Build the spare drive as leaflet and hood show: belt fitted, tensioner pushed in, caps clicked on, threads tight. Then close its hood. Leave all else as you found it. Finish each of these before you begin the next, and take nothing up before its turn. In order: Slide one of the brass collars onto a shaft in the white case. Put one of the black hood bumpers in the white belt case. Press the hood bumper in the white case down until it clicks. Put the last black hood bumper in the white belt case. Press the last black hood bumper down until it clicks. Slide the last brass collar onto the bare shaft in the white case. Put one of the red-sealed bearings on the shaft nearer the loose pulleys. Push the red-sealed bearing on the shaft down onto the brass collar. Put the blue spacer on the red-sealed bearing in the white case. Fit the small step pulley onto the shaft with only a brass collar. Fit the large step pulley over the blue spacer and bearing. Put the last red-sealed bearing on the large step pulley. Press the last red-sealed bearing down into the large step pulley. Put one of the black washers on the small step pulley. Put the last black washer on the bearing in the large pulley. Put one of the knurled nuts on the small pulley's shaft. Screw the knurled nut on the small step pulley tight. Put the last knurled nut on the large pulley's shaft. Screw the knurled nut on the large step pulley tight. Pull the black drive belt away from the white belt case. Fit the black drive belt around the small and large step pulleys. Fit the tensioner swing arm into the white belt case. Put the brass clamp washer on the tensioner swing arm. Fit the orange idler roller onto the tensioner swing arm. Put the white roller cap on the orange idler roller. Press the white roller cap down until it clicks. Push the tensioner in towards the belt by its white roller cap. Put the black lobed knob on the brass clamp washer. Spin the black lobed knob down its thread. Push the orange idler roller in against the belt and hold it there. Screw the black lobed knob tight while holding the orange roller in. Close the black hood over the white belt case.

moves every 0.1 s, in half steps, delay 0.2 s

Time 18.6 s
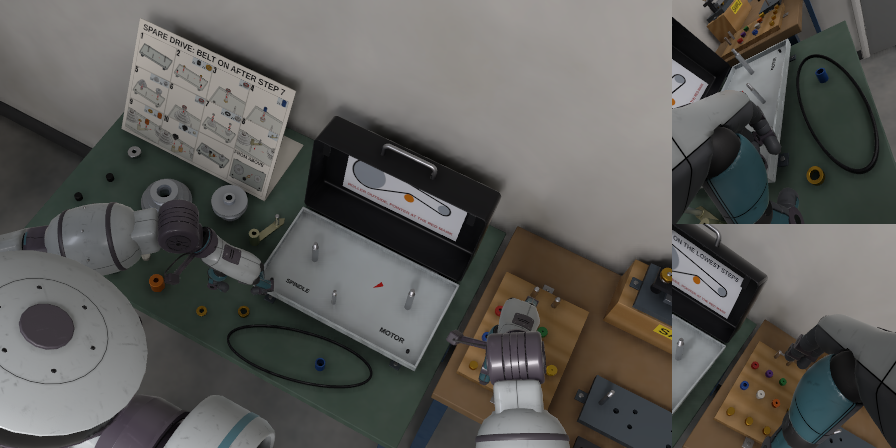C560 R592857386500600500547500588119t521486652i530630654m506630655e577823250 L468918439500600500401500510028t524476634i525410635m508446593e331874426

Lt500498500
Lt500499500i500501500
Lt500497499i500503499m500500498
Lt500499500i500500499m500500499
Li500499500
L500512494m500500501
L502534484
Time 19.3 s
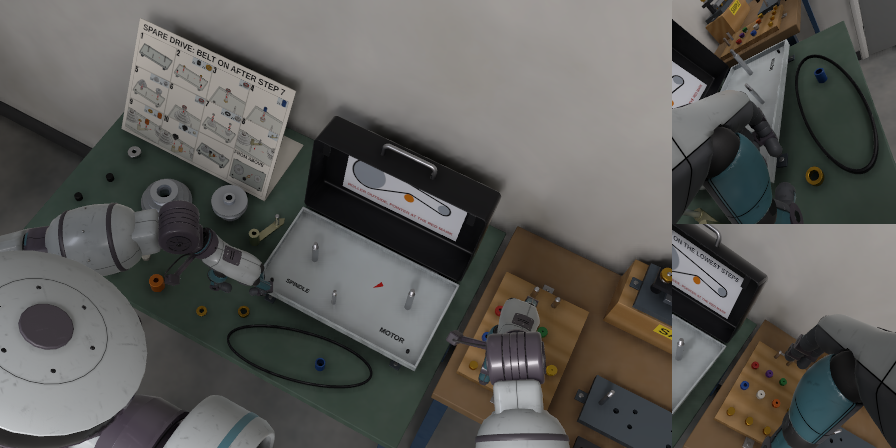C560 R592857386500600500547500588119t521486652i530630654m506630655e577823250 L468918439500600500401500510021t524471633i525414634m508446592e331874426

L504554476
L507560473
L507556479
L504546486
L500534496
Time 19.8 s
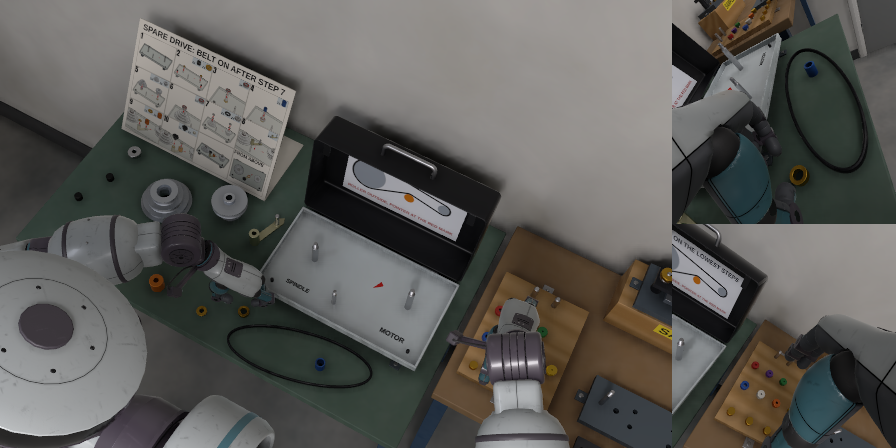C560 R592857386500600500547500588119t521486652i530630654m506630655e577823250 L468927435500600500401500510022t524471634i525412635m508446593e331877423

L500530500
L500524500
L500512500
hold
hold
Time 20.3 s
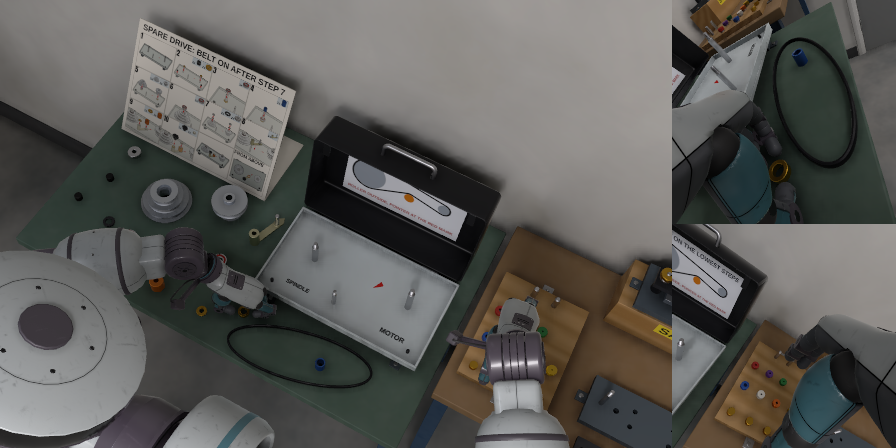C560 R592857386500600500547500588119t521486652i530630654m506630655e577823250 L469936433500600500401500510022t524471633i525413634m508446593e332880420

Lt501500500i500499502
hold
L498508499
L498506499t500499501i499500502
Lt500495501i500503502
Li500504501
Lt500496500
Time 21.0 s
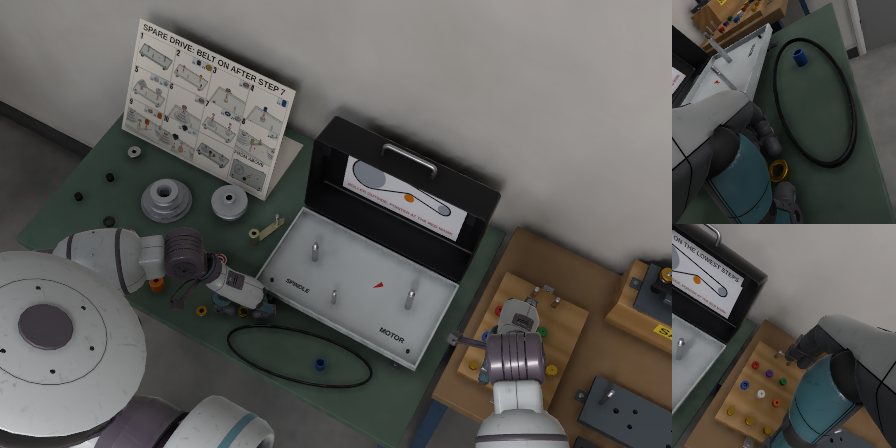C560 R592857386500600500547500588119t521486652i530630654m506630655e577823250 L469936433501600500401501510021t524471633i525413634m508446593e332880420

Lt500498500i500504501
Lt500498500i500504501
Lt500498500i500504501
Lt500497500i500504501
Lt500497500i500504501
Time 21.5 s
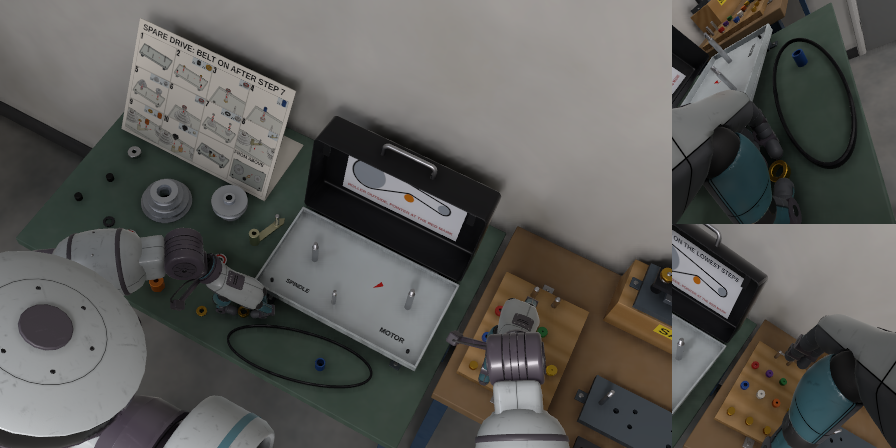C560 R592857386500600500547500588119t521486652i530630654m506630655e577823250 L469936433501600500401501510015t524466633i526417634m508446593e332880420

Lt500497500i500504501
Lt500500499i500501500
Lt501498498i501503499m500500497
Lt501494497i501506497m500501496
Li501506498
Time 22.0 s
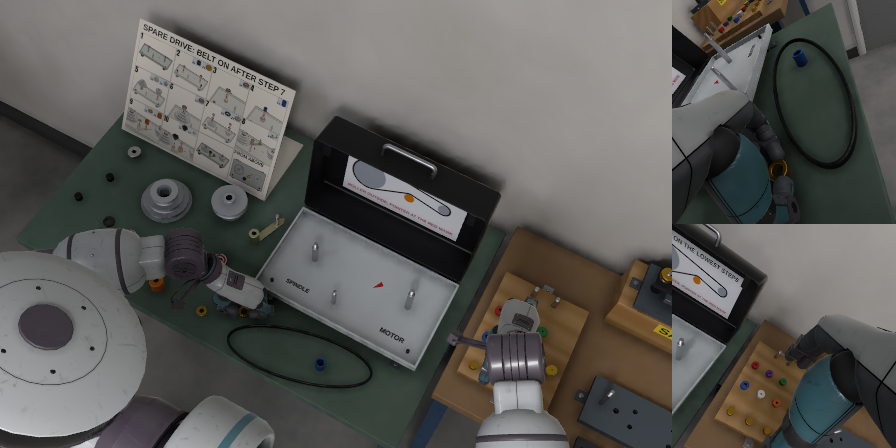C560 R592857386500600500547500588119t521486652i530630654m506630655e577823250 L469936433501600500401501510010t524464633i526421635m508446593e332880420

Lt501493498i501507498m500500496
Lm500500496
Lm500500496
Lm500500496
hold
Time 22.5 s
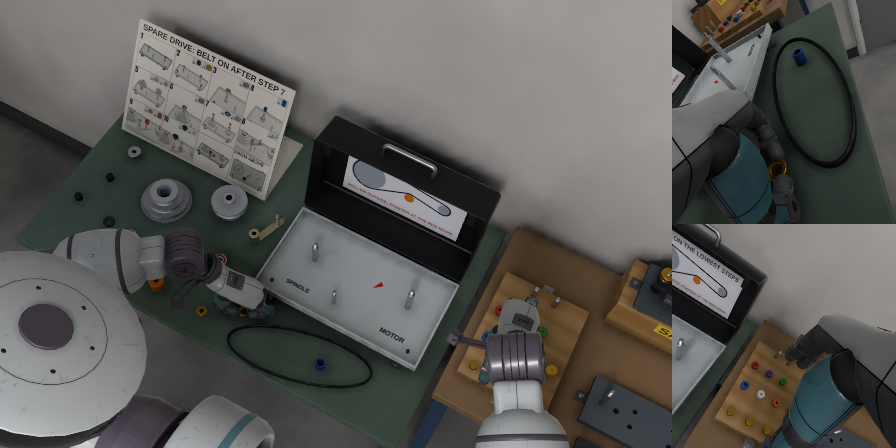C560 R592857386500600500547500588119t521486652i530630654m506630655e577823250 L469936433501600500401501510009t524463632i527422634m508446587e332880420

Lm500500496
L497496501
L497484501m500499497
L506460507
L518434514t500496499i501505498m500499498
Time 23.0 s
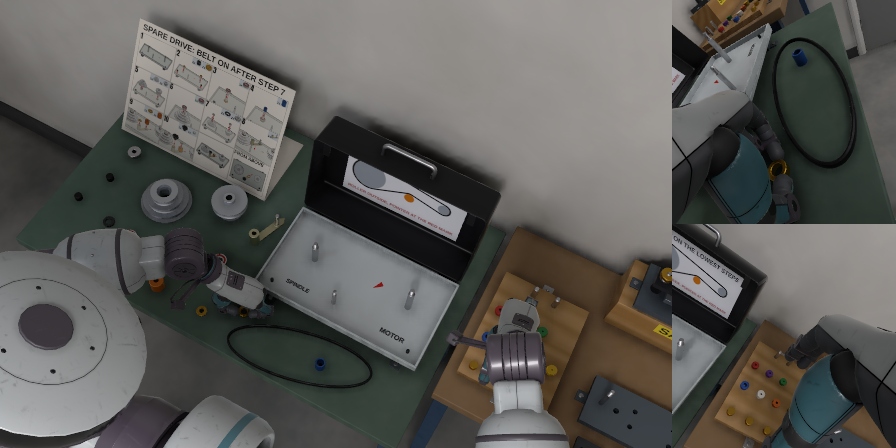C560 R592857386500600500547500588119t521486652i530630654m506630655e577823250 L469936433501600500401501510009t524463632i527422634m508446582e332880420

L537424526499498502500i500504499m500499498
L555428540499496502500t500498500i500503499m500499499
L569438552499496502500
L575446559500496500500m500500501
L578454563500494500500t500497499i501504499
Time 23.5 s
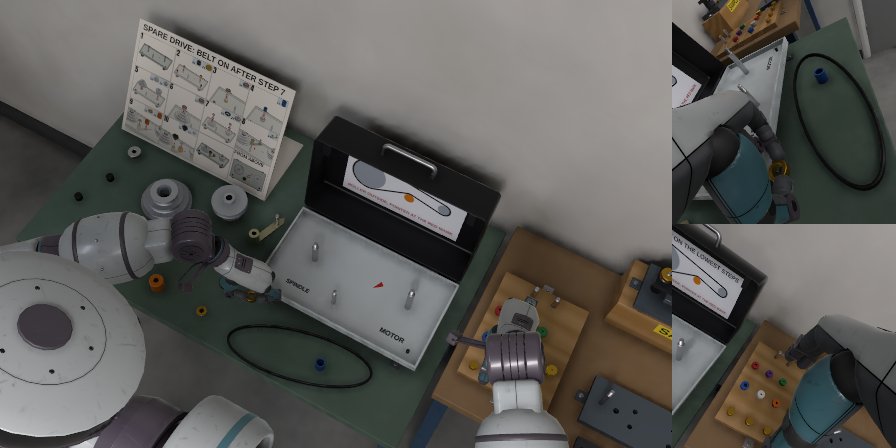C560 R592856386500600500547500588119t521486652i530630654m506630655e577823250 L473923437500600500400500509009t524463632i526422635m508445578e339878426

L578460563500492500500t500496499
L577462564500492500500
L579462565501490498500t501495499i501505498
L572470560503490499500t501494498i501506497
L562484549503492499500i501507497
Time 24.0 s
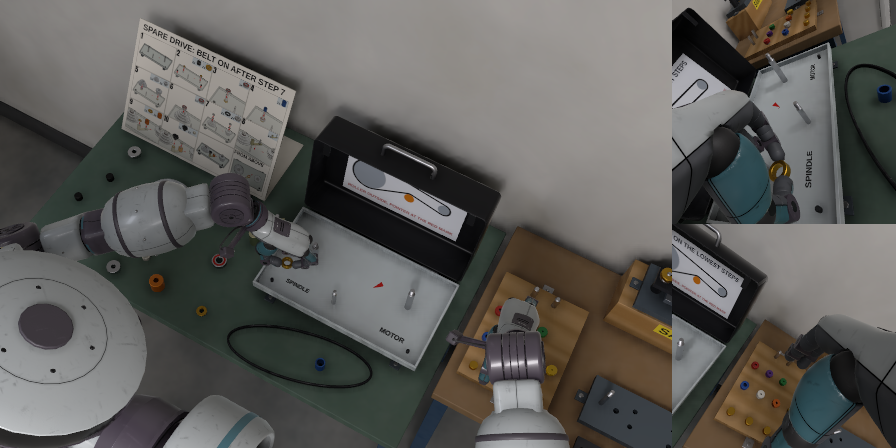C560 R592857386500600500547500588119t521486652i530630654m506630655e577822250 L495909454499600499400499504010t524463633i527422635m508444579e360877436

L542496535501494498500t501493498m500500499
L521498517501496498500t501492497i501508496
hold
Lt501495498i501506497
L498502499t500496499i500505498
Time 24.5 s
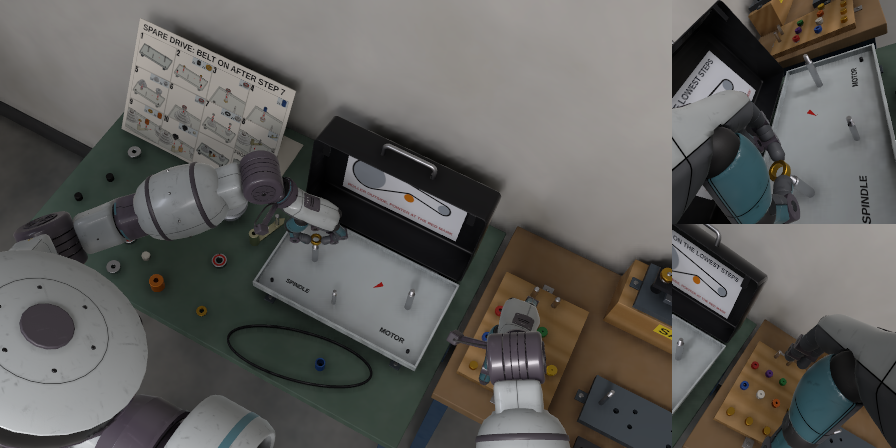C560 R592857386500600500547500588119t521486652i530630654m506630655e577823250 L508905465500600499400500497009t524463633i527422635m508444579e375875441

Li501505498
Lt500497499i501504498
Lm500500501
L498502499
hold
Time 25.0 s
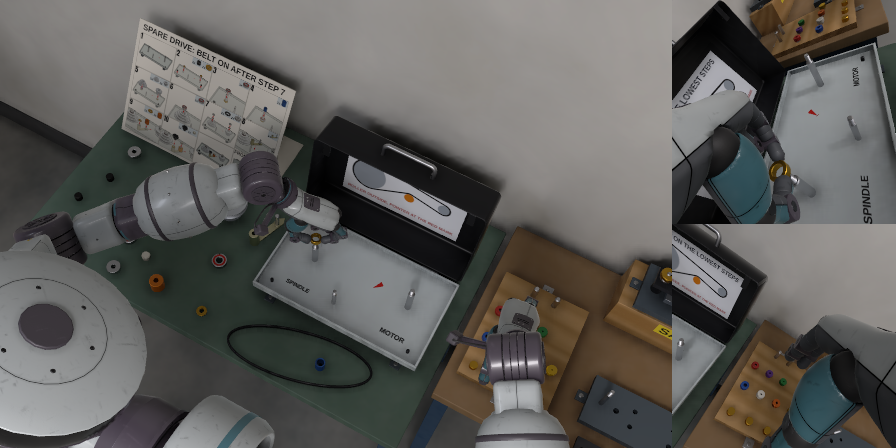C560 R592857386500600500547500588119t521486652i530630654m506630655e577823250 L508905465500600500400500497010t524463633i526422635m508444578e375875441

hold
hold
L503516499
L503530499
L501540498
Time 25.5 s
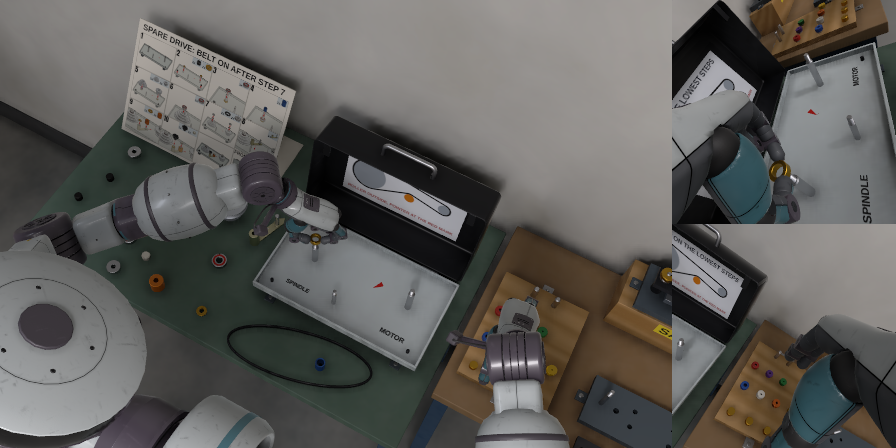C560 R592857386500600500547500588119t521486652i530630654m506630655e577823250 L508905465500600500400500497010t524464633i527423635m508444579e375875440

L501536498
L501538498
L500542500
L500554500
L500564500
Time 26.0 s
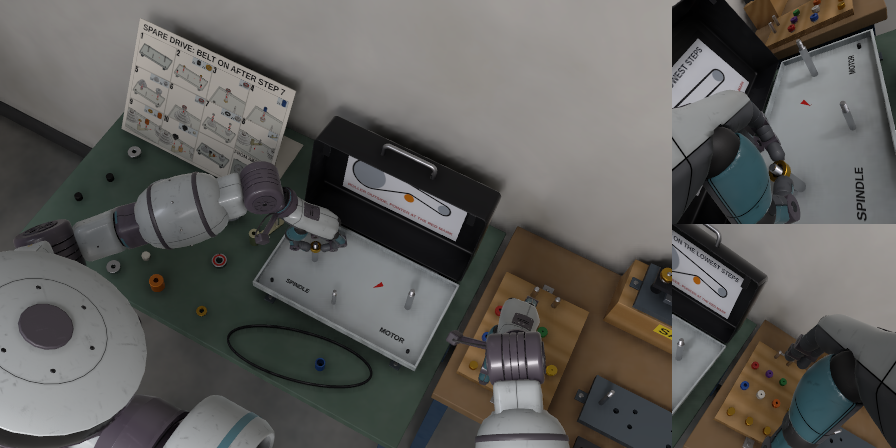C560 R592857386500600500547500588119t521486652i530630654m506630655e577823250 L508915464500600500400500497010t524464633i527423635m508444579e374878438

L501560498
L499546497i500503499
L498540495t500498499i500500501
Lt499500500i500499500
Lt500501500
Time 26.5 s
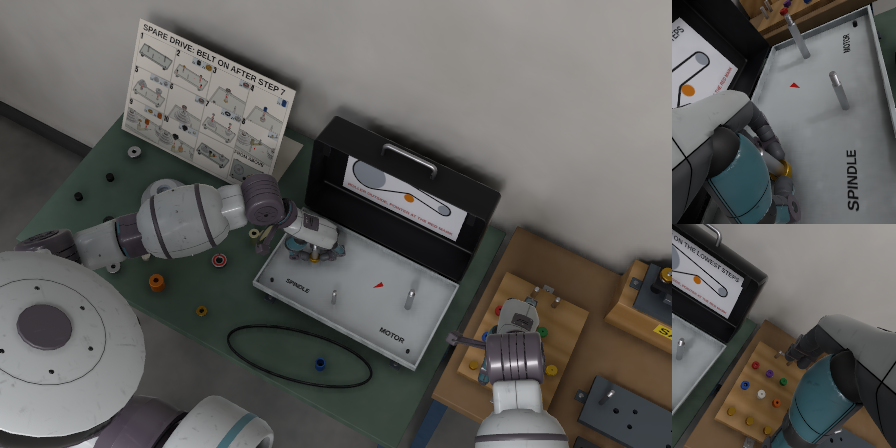C560 R592857386500600500547500588119t521486652i530630654m506630655e577823250 L508926465500600500400500497011t525464633i527423635m508444578e374881435

Li500499500
Lt500502500i500499500
Lt500504500i500497500
Lt500508502i499491500m500501504
Lt499507501i498490500m500501510
Lt499506500m501499510
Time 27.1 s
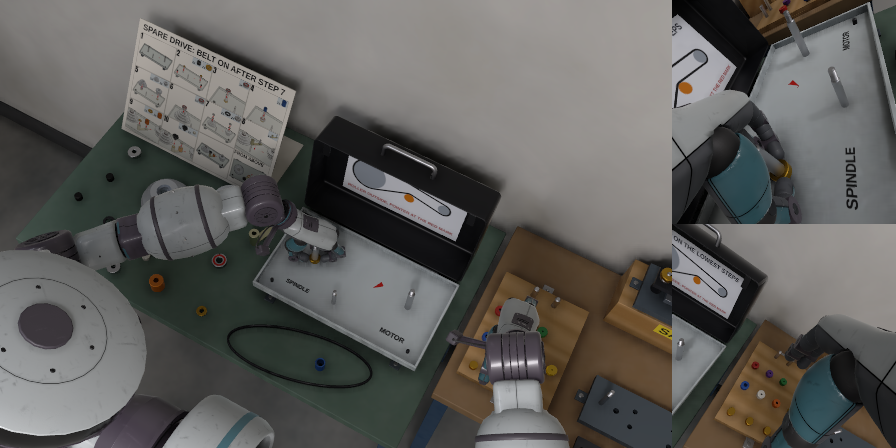C560 R592857386500600500547500588119t521486652i530630654m506630655e577823250 L508928465500600499400500497014t525467633i527421635m508445579e374882434

Li499499500m501500508
Lt500500499m500499510
Lt500497499m500500506
Lt501494499i501504499m500500499
Lt501491498i501507498
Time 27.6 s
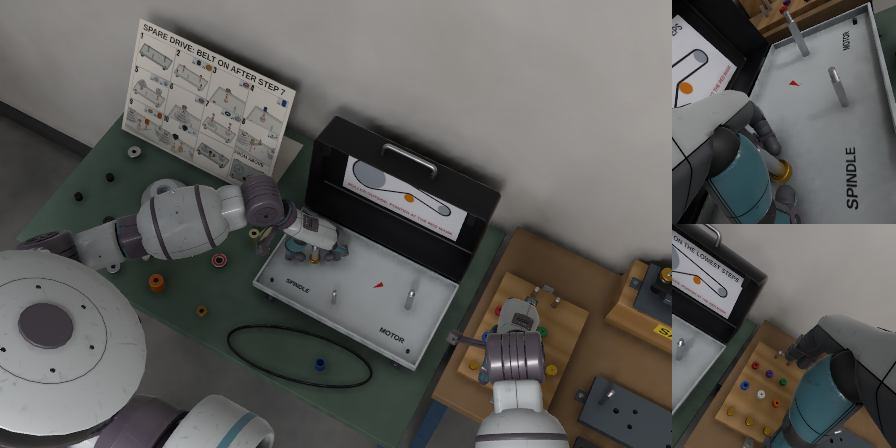C560 R592857386500600500547500588119t521486652i530630654m506630655e577823250 L508928465500600499400500497025t524474633i525412634m509446589e374882434

hold
L500478496t501494499i501505499m500500496
L500442496t500497500i500502500m500500496
L496406498503498499500t500497500i500502500
L487390499501492498500t499504502i499496503m500501504
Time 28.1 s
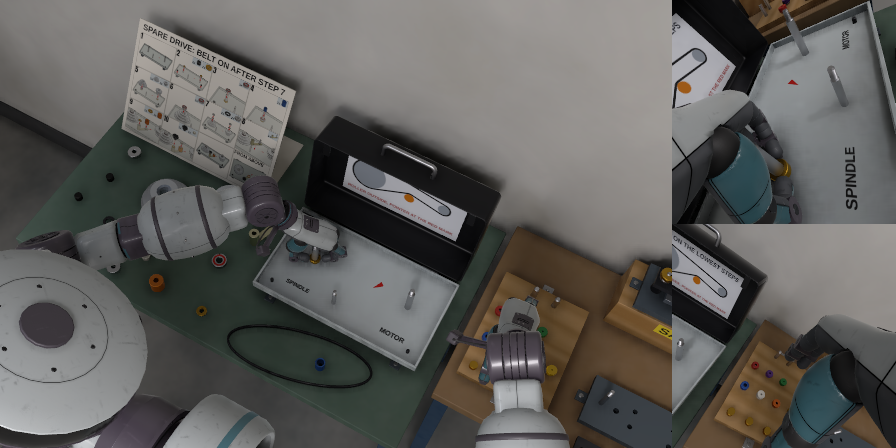C560 R592857387500600500547500588119t521486652i530630654m506630655e577823250 L508928465500600499400500497012t525464631i526419632m509445591e374881434

L461406510501484498500
L427438526499474497500
L396472537499466497500
L385490541497464497500
L385500541497464497500
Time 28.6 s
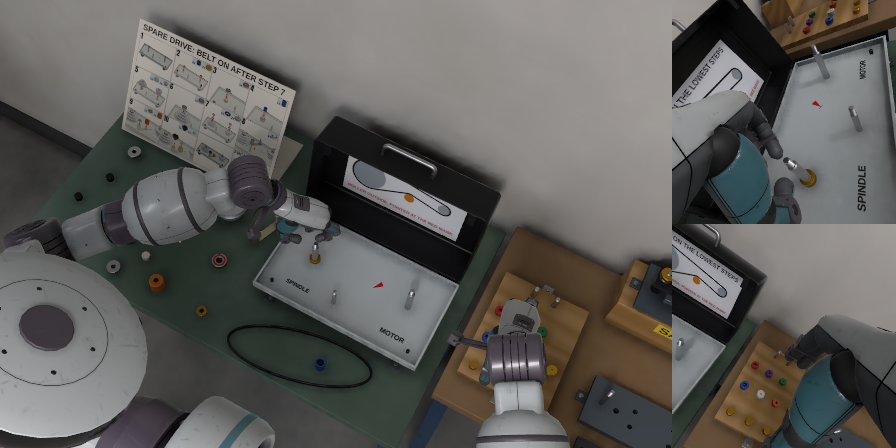C560 R593857386500600500547500588119t521486652i530630654m506630655e576823250 L501906467502600500401502487015t524466633i526417635m508446593e367877438

L388506540499464497500
L390510541501464498500
L391512544501464498500
L390514545500464500500
L389516547500464500500
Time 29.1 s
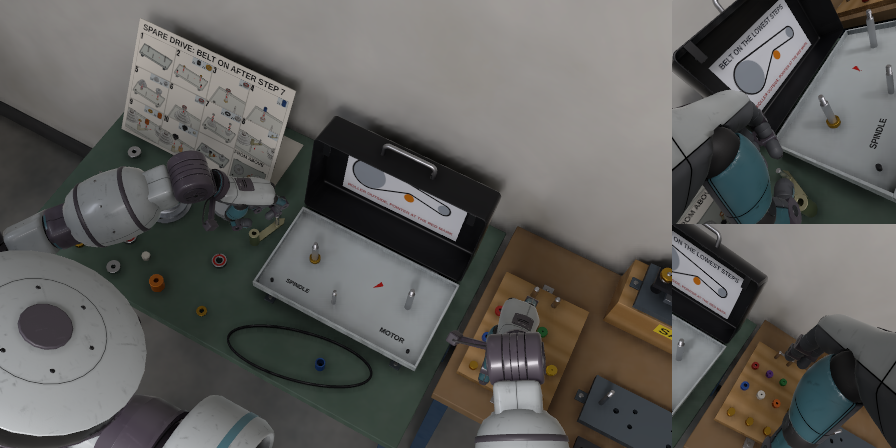C560 R592857386500600500547500588119t521486652i530630654m506630655e576823250 L473905477505600500410505456015t524467633i526416635m508446593e341876430

L393516549500464500500
L393518549500464500500
L395516550501464503500
L394516551501464503500
L395516550501462503500
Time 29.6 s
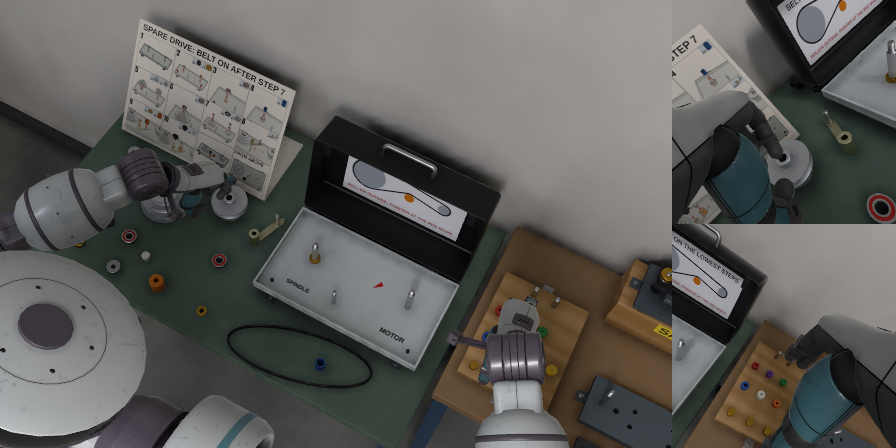C560 R592857386500600500547500588119t521486652i530630654m506630655e576823250 L446909490507600501428506430015t524467633i526416635m508446593e321872421

L394518547499462502500
L392516546498462504500
L393514544498462504500
L392514542500462506500
L390514541498462506500
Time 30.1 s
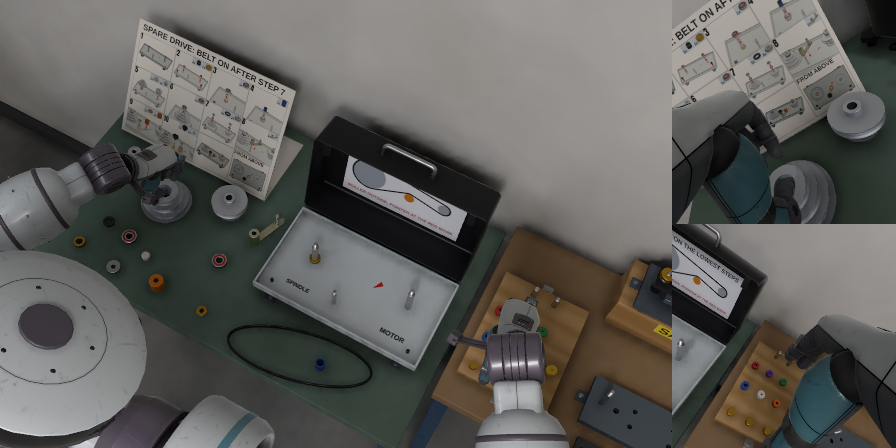C560 R592857386500600500547500588119t521486652i530630654m506630655e576823250 L419913502505600502455504411015t524467633i526416635m508446593e308867413

L390514541498462504500
L390514541498462504500
L399516536498464506500
L414518529496468505500
L440516520497478503500
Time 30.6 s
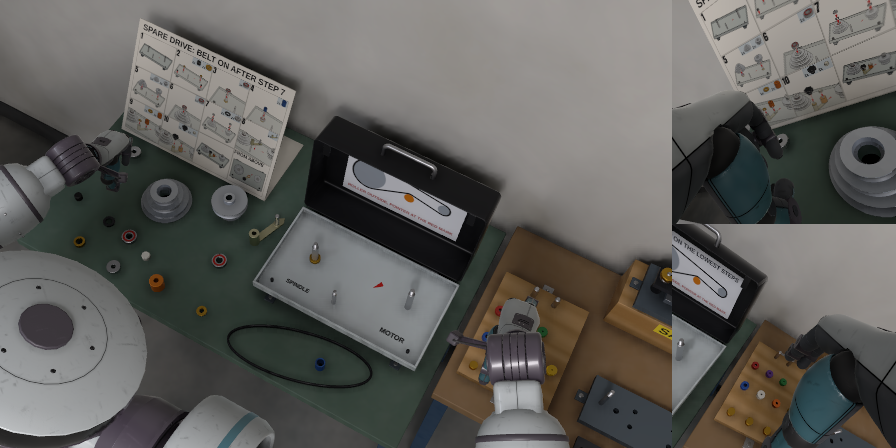C560 R592857386500600500547500588119t521486652i530630654m506630655e576823250 L391916513502600502486502401015t524467633i526416635m508446593e301865407

L470510509499488502500
hold
hold
hold
hold
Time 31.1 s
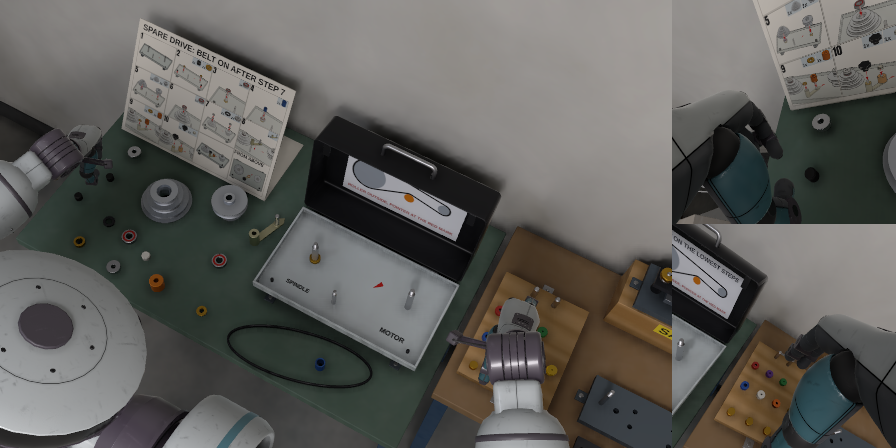C560 R592857386500600500547500588119t521486652i530630654m506630655e577823250 L378919518501600500503500400015t524467633i526416635m508446593e300865405

hold
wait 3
L509522504
L518544510
L521564513
L518562514
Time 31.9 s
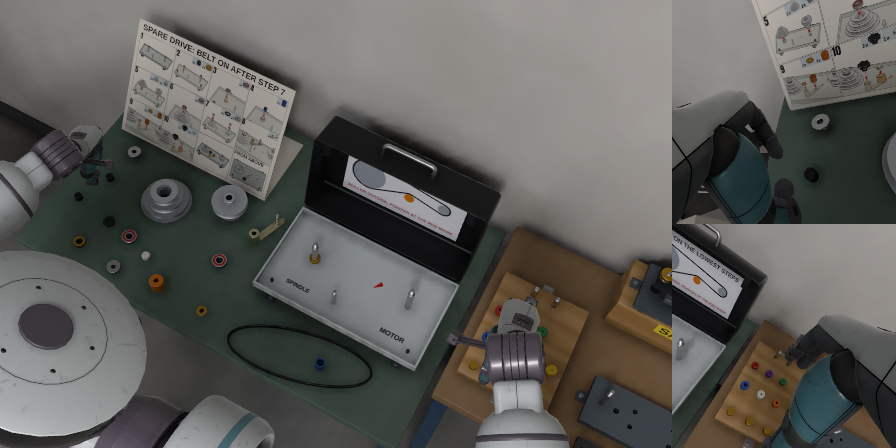C560 R592857386500600500547500588119t521486652i530630654m506630655e577823250 L378920518500600500503500400015t524467633i526416635m508446593e301865405

L514554508
L506540502
L501532498
L498528499
L500518500
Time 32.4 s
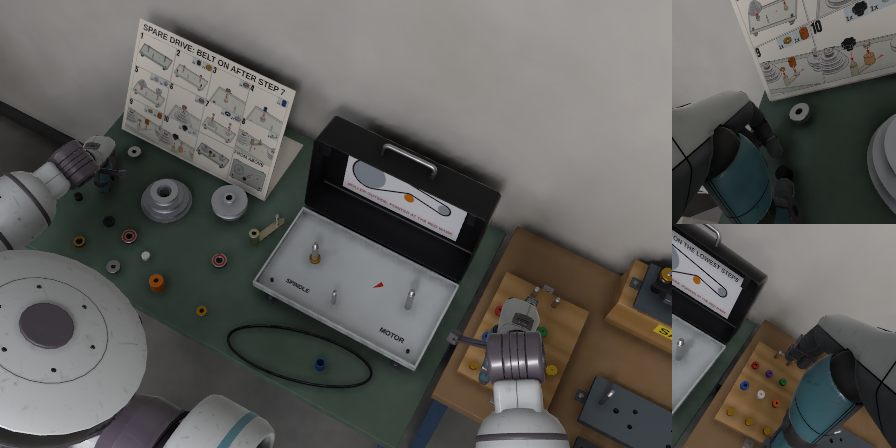C560 R592857386500600500547500588119t521486652i530630654m506630655e577823250 L382934520500600500503500400015t524467633i526416635m508446593e308873405

hold
hold
hold
Li500499502
L501512498t501501501
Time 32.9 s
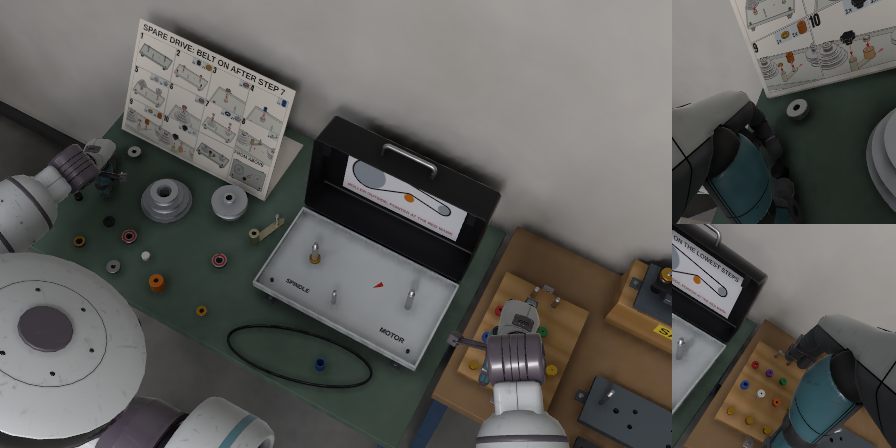C560 R592857386500600500547500588119t521486652i530630654m506630655e577823250 L382936521501600501503501400015t524467633i526417634m508446593e309874404

L502506496i499498503
L502504494t500497501i500502502
Lt500495500i500504501
hold
Li501504501
Li500504501
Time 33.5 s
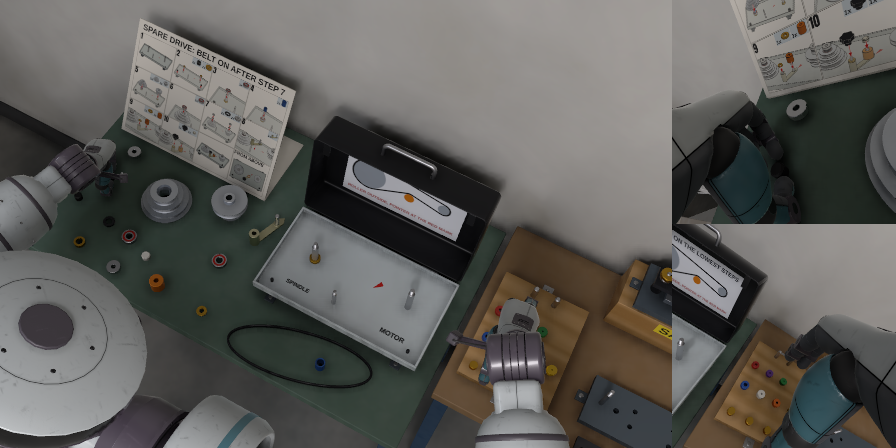C560 R592857386500600500547500588119t521486652i530630654m506630655e577823250 L382935520501600501503501400011t524464633i526419635m508446593e309874404

Lt500499500i500504501
Lt500498500i500504501
Lt500497500i501504501
Lt500497500i501504501
Lt500500499i500501500
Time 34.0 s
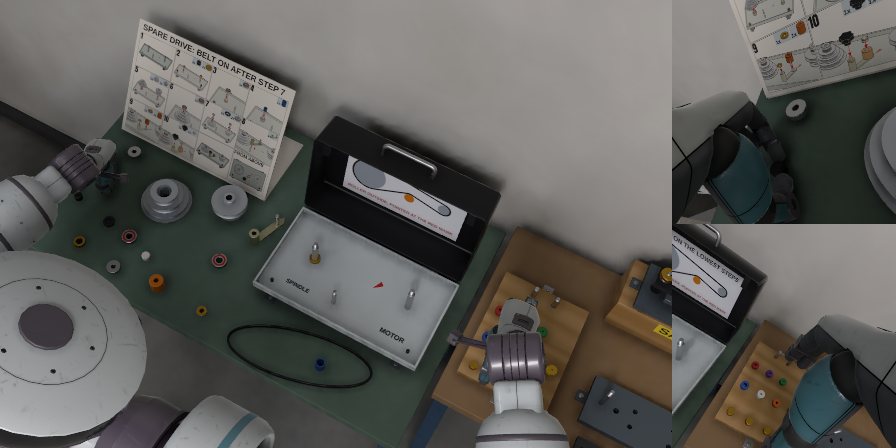C560 R592857386500600500547500588119t521486652i530630654m506630655e577823250 L382935520500600501503501400005t524461633i527425635m508446593e309874404

Lt500498498i500502499m500500497
Lt501495497i501504497m500501496
Lt501494498i501504498
Lt501494498i501505498m500500496
Lm500500496
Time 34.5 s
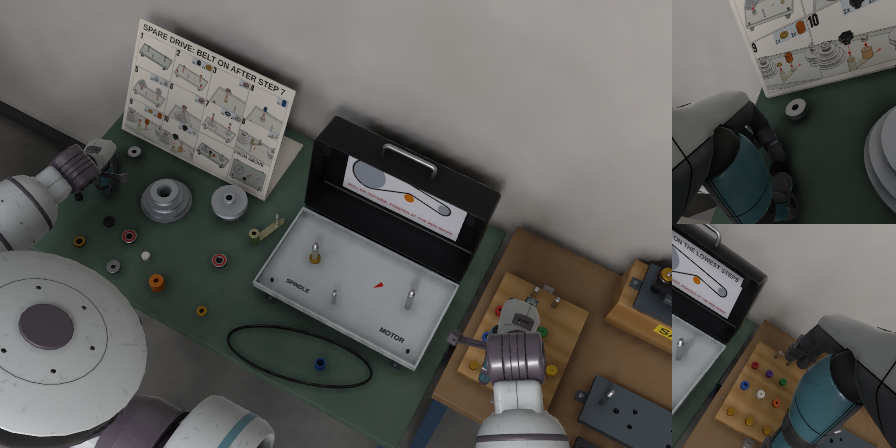C560 R592857386500600500547500588119t521486652i530630654m506630655e577823250 L382936520500600500503500400003t524460632i527426634m509446590e309874404

Lm500500496
Lm500500496
L500500500m500500496
L501486498499504502500
L504468495499508502500i500506498m500499497
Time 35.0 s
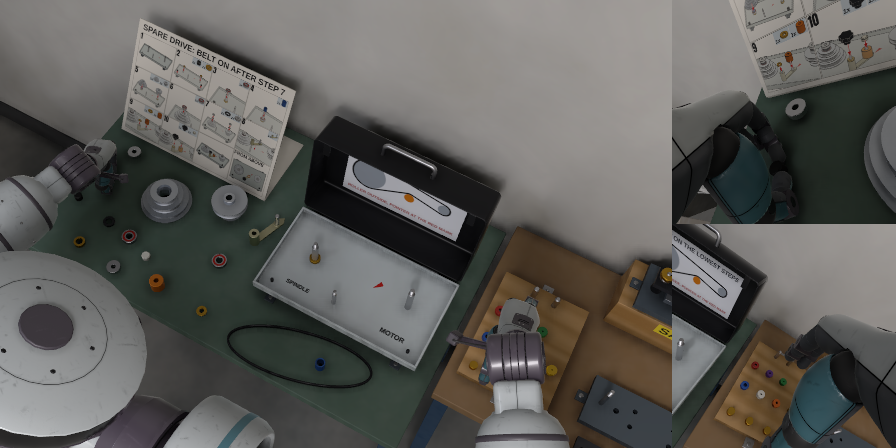C560 R592857386500600500547500588119t521486652i530630654m506630655e577823250 L382936520500600500503500400003t524459632i527426634m509446584e309874404

L524444484500516500500t500497499i500504499m500499497e475466513
L548434468498526499500t500499500i500502500m500499498
L572436452500534500500m500499500
L585452440498536499500t501497500i501503499
L594464435498536499500t501496499i501504498m500499500
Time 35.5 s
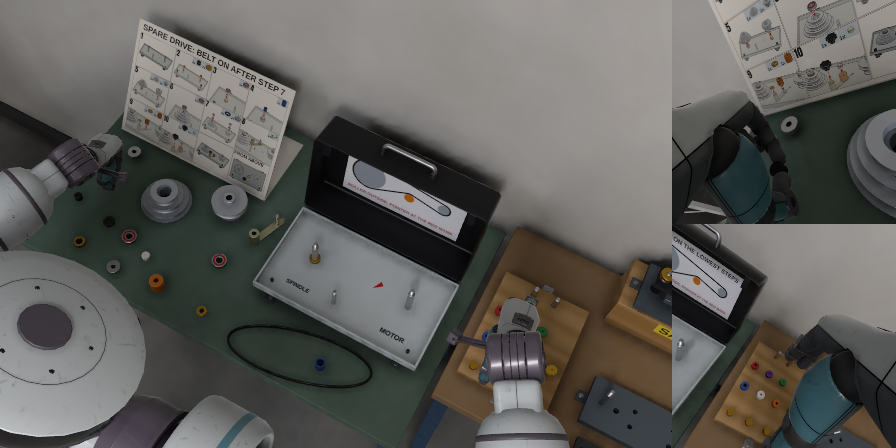C560 R592856386500600500547500588119t521486652i530630654m506630655e577822250 L389924516500600501489501401004t524460633i527426635m509445579e305868406

L598470437498538499500
L600478435498538499500t500495498i500505498m500500499
L601486434498536499500
L601492434499536497500t501494498i501506497
L601498434499536497500
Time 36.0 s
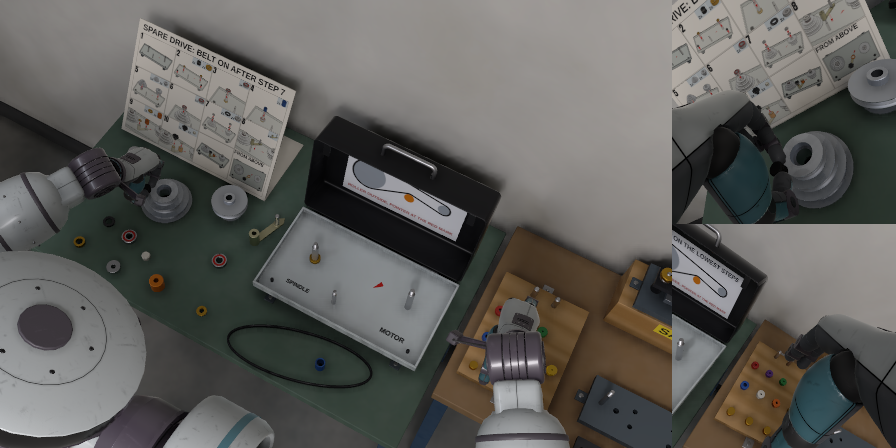C560 R592857386500600500547500588119t521486652i530630654m506630655e577822250 L412916499499600501459500409004t524459633i527426635m509444579e305867410

L602500436499536497500i501507497
L602506436498534499500i501506497
L600510435498534499500
L601512434498534499500
L601512434499534497500
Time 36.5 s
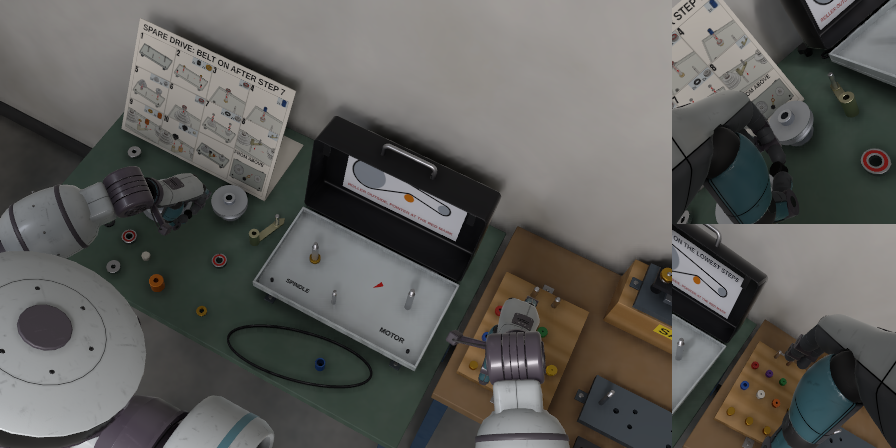C560 R592857386500600500547500588119t521486652i530630654m506630655e577822250 L438916483499600501433500426003t525459633i527427635m509445579e315872414

L600510435501534498500
L598510435498532499500t500495499i501505498
L599508433498532499500i501506497
L600508431498532499500t500494498
L597510434499532497500
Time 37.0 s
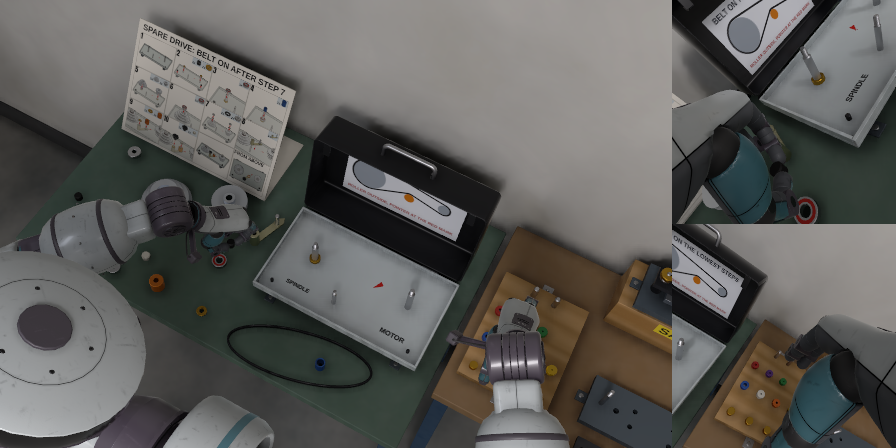C560 R592857386500600500547500588119t521486652i530630654m506630655e577822250 L463919466499600500414499448004t525459633i527427635m509445579e331880418

L585512442499528497500
L567516454499524497500t501493498i501507497
L537510472500514500500
L513506490
L500500500t501495498
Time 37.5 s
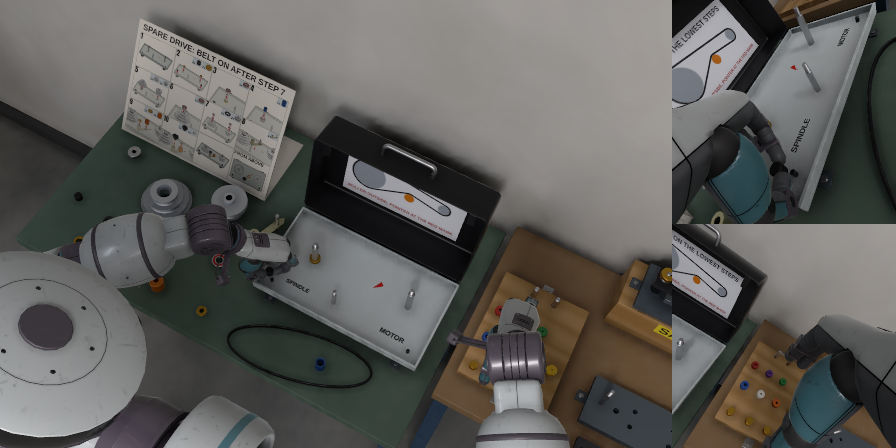C560 R592857386500600500547500588119t521486652i530630654m506630655e577822250 L484922451500600500404500471003t524459633i527427635m509445579e348886421

Lt501497499i501505498m500500499
Lt501498499i501504498m501500500
L500502500499500502500m500500501
L500506500497500507500m500500502
L499510502495500511500t500497499i500503498m500500502
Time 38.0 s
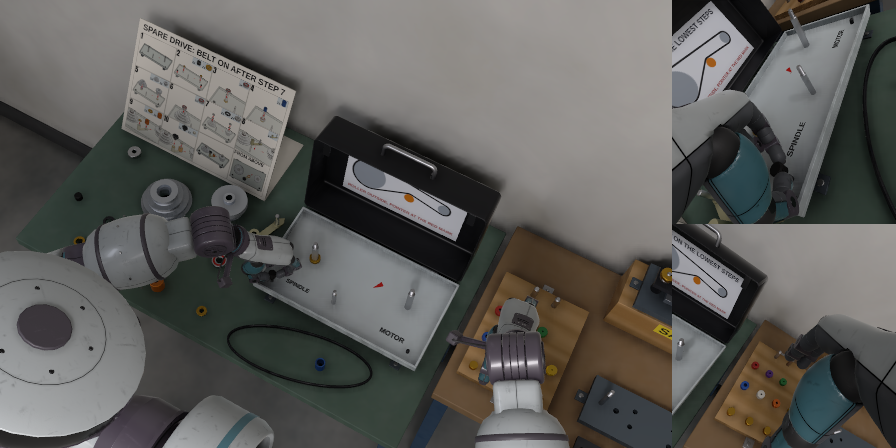C560 R592857386500600500547500588119t521486652i530630654m506630655e577822250 L484922450500600500404500471004t525460633i527427635m509445579e349886421

L499514502495500511500
L500516500497500507500
L500516500
L500512500499500502500
hold
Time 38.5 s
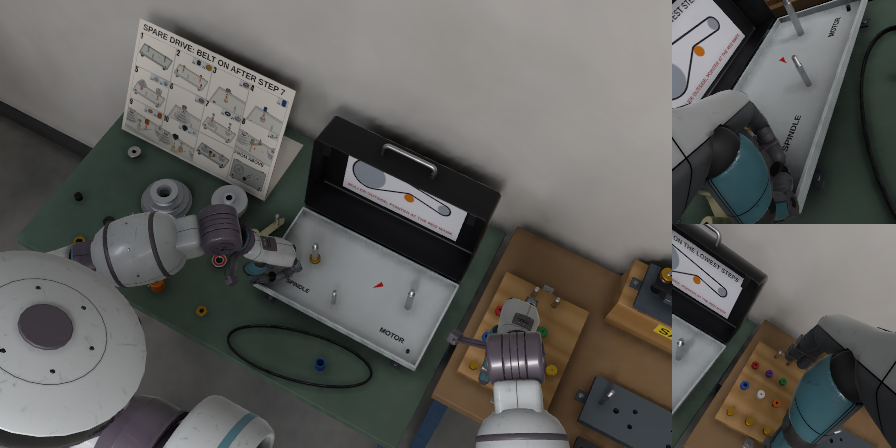C560 R592857386500600500547500588119t521486652i530630654m506630655e577822250 L484925451493600497404492472004t525460633i527426635m509445581e352886423

hold
hold
Lt500498499i500502499
Lt499500500i500501500
Lt500501500i500499500
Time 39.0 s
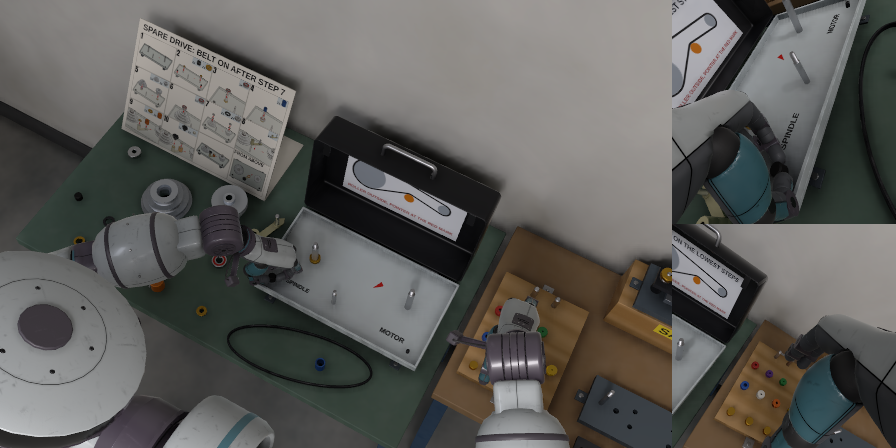C560 R592857386500600500547500588119t521486652i530630654m506630655e577822250 L484927450492600497405491472004t525460633i527426635m509445581e353886423

Lt500501500
Lt501501500i500499500
Lt501502500i500498500
Lt500505500i499496500
Lt500505500i499496500
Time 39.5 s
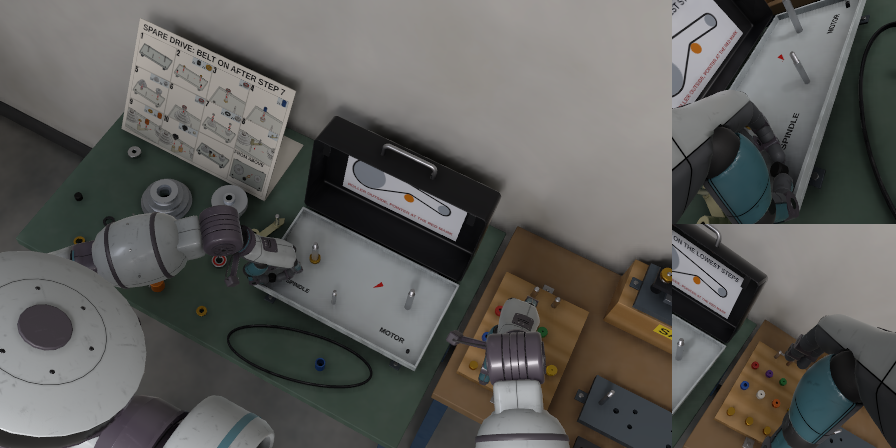C560 R592857386500600500547500588119t521486652i530630654m506630655e577822250 L484927451492600497405491472006t524461633i527425635m509445581e353886423

Lt500505500
Lt500504501
L500502500501500503500
L498502499500500506500
L498502499497500507500i500501500
L498502499496500509500t501502501
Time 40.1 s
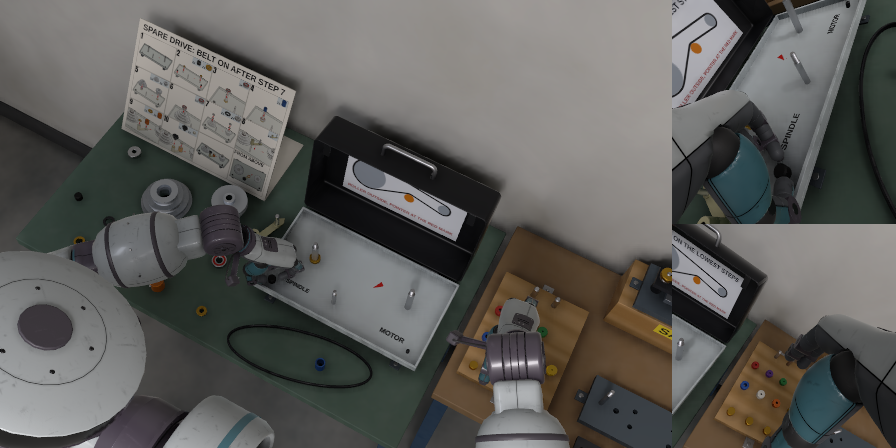C560 R592857386500600500547500588119t521486652i530630654m506630655e577822250 L484926451491600497405491472013t524466633i526421635m509445581e353886423

hold
hold
hold
Lt500498500i500503500m499501512
Lt500496500i501505500
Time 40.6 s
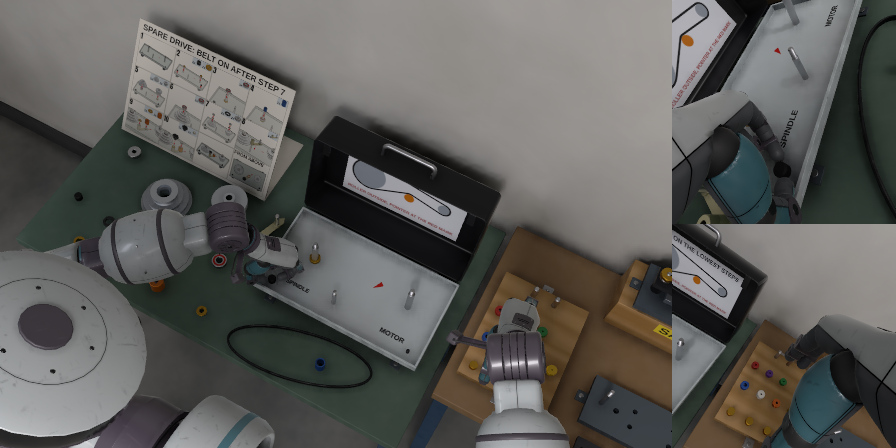C560 R592857386500600500547500588119t521486652i530630654m506630655e577822250 L483927451485599495405485472013t524466633i526421635m509445581e356885425

Lt500496500i501505500
Lt500496500i500502500
Lt500497500i500500499
L500500500t500497500
Lt500496500i500499500
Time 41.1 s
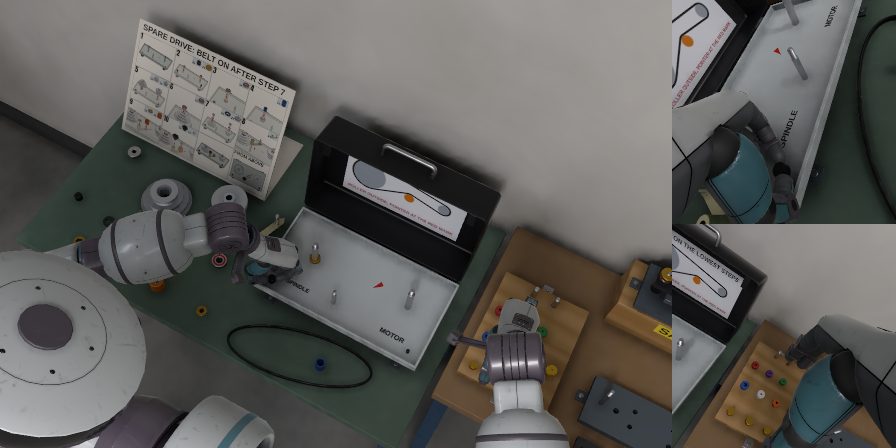C560 R592857386500600500547500588119t521486652i530630654m506630655e577822250 L483927450485599496405485472006t524462633i527425636m508446593e356885425

Lt500497498i500504498
Lt501487494i502514494m500500497
Lt502482490i504519489m500501496
L500504500t502482491i504520489
L498514499t503480489i504522486m501500496
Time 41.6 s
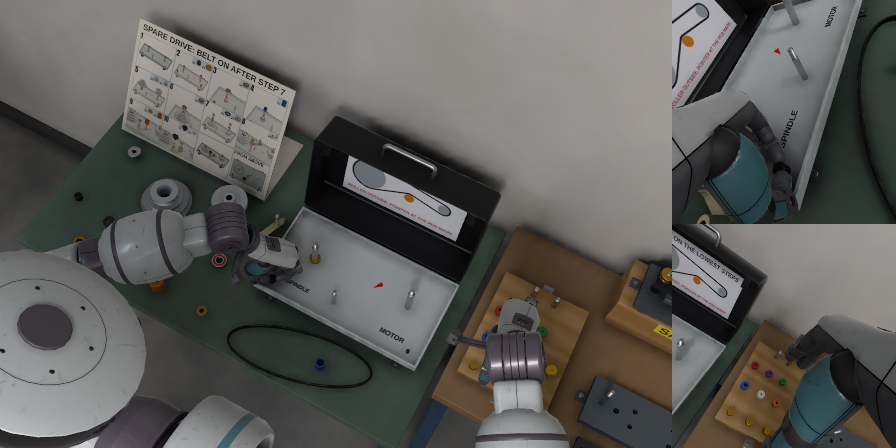C560 R592857386500600500547500588119t521486652i530630654m506630655e577822250 L484927451486599496405485472002t524458632i527425635m508446591e356886425

L499522497499500502500t504477487i504524484m501500496
L499530497t504476487i504525484m500500496
L499532497m500500496
L496536498t504475487m500500496
L496536498
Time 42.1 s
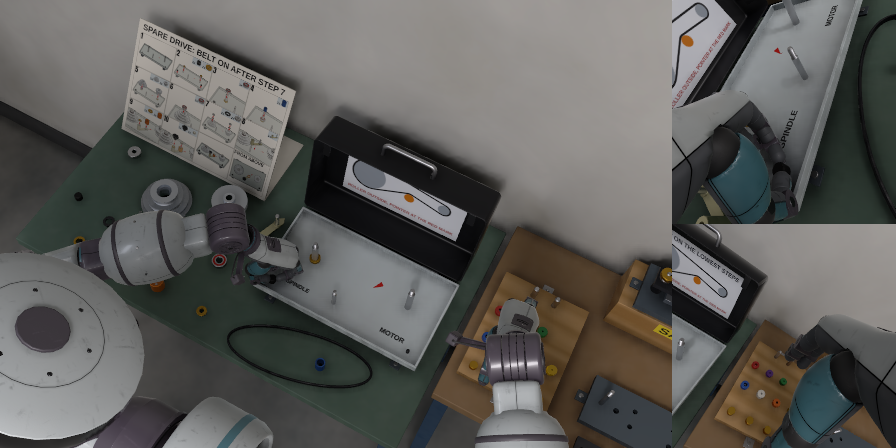C560 R592857386500600500547500588119t521486652i530630654m506630655e577822250 L484927451486599496405485472003t524459632i527426634m509446585e356886425

Li505523487m500500497
hold
Lm500499498
hold
L496532498
L496520498
L496506498
L496498498
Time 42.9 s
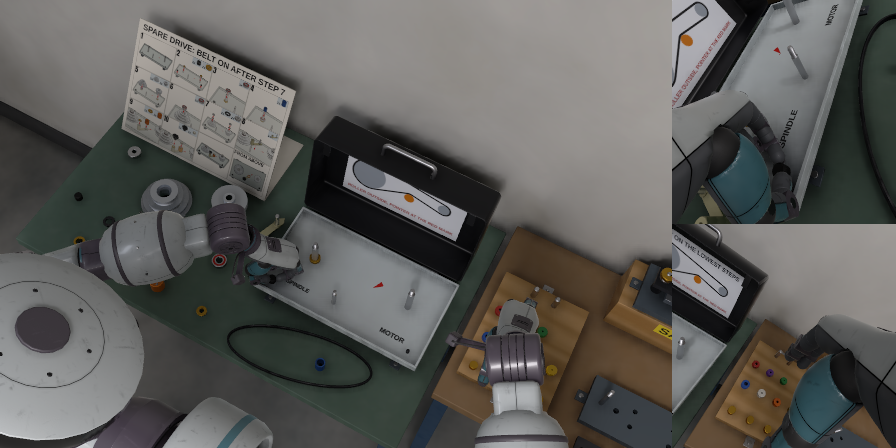C560 R592857386500600500547500588119t521486652i530630654m506630655e577822250 L484928451486599496405485472004t524460631i527427633m509445579e357886425

L496494498
L496494498
Li505524484m500499499
hold
hold
